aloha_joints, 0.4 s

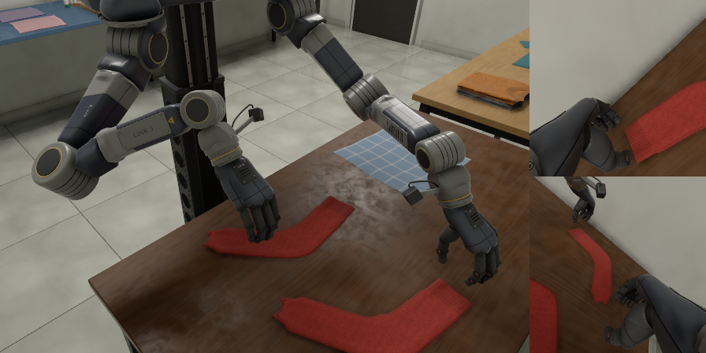R joints 59 56 -81 120 38 -85 41, 454 -176 305, -1 0 -100, 99 13 -1, 48, tips 15 15 124, 21 78 126, 4 78 125, -12 78 122, -27 80 109. L joints 7 60 -44 41 24 -57 22, 721 120 213, -1 0 -100, -100 3 1, 47, tips 15 -16 124, 21 -77 126, 4 -78 125, -12 -78 122, -27 -80 109. Torso joints 610. Base. Camera 927 -499 835, -65 47 -59, 60 80 -1
[0.116, 1.048, -0.759, 0.708, 0.418, -0.995, 0.382, 0.49, 0.015, -0.016, 0.124, 0.021, -0.077, 0.126, 0.004, -0.078, 0.125, -0.012, -0.078, 0.122, -0.027, -0.080, 0.109, 1.034, 0.981, -1.422, 2.091, 0.660, -1.490, 0.713, 0.50, 0.015, 0.015, 0.124, 0.021, 0.078, 0.126, 0.004, 0.078, 0.125, -0.012, 0.078, 0.122, -0.027, 0.080, 0.109, 0.610, 0.000, 0.000, 0.000]

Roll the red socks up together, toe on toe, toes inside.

[0.113, 1.045, -0.760, 0.702, 0.417, -0.987, 0.382, 0.37, 0.015, -0.022, 0.124, 0.021, -0.071, 0.126, 0.004, -0.072, 0.125, -0.012, -0.073, 0.122, -0.027, -0.074, 0.109, 1.008, 0.974, -1.464, 1.925, 0.699, -1.299, 0.538, 0.39, 0.015, 0.020, 0.124, 0.021, 0.073, 0.126, 0.004, 0.073, 0.125, -0.012, 0.074, 0.122, -0.027, 0.076, 0.109, 0.609, 0.000, 0.000, 0.000]
